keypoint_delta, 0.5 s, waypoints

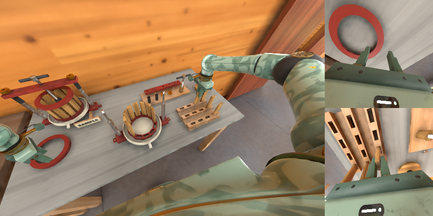R 235 486 504, 0 100 0, -41 0 91, 11. L -539 527 140, 0 100 -1, 81 0 -58, 50. Base. Camera 1389, 0 78 62, 100 0 0

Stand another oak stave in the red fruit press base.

R487427490494500509504500489 L500500500 B500500500
